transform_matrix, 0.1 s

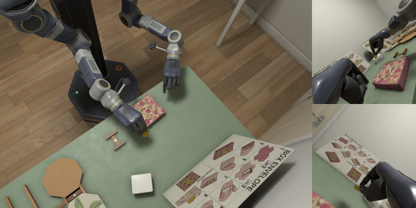R 571 -70 103, 69 14 -71, 70 15 70, 0, tips 14 43 122, 17 51 125, 6 45 63, -10 43 56, -22 42 51. L 475 117 80, 47 -46 -75, -54 52 -66, 0, tips 21 -45 80, 17 -48 125, 6 -43 75, -10 -40 66, -22 -39 60. Base. Camera 753 -239 985, -25 29 -92, 60 80 8
right matrix: -0.202 0.699 0.686 0.571 0.979 0.147 0.138 -0.070 -0.005 0.700 -0.714 0.103; gripper: 0.000; thumb: 0.014 0.043 0.122; index: 0.017 0.051 0.125; middle: 0.006 0.045 0.063; ring: -0.010 0.043 0.056; little: -0.022 0.042 0.051
left matrix: -0.698 -0.540 0.471 0.475 -0.716 0.525 -0.460 0.117 0.001 -0.658 -0.753 0.080; gripper: 0.000; thumb: 0.021 -0.045 0.080; index: 0.017 -0.048 0.125; middle: 0.006 -0.043 0.075; ring: -0.010 -0.040 0.066; little: -0.022 -0.039 0.060
base: 0.000 0.000 0.000

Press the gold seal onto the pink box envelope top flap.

right matrix: -0.227 0.741 0.632 0.533 0.974 0.173 0.148 -0.033 0.001 0.649 -0.761 0.096; thumb: 0.024 0.067 0.111; index: 0.023 0.025 0.111; ring: -0.011 0.042 0.056; little: -0.021 0.041 0.052
left matrix: -0.728 -0.510 0.457 0.487 -0.685 0.536 -0.493 0.097 0.007 -0.672 -0.740 0.073; thumb: 0.022 -0.045 0.081; middle: 0.007 -0.043 0.075; little: -0.022 -0.038 0.060
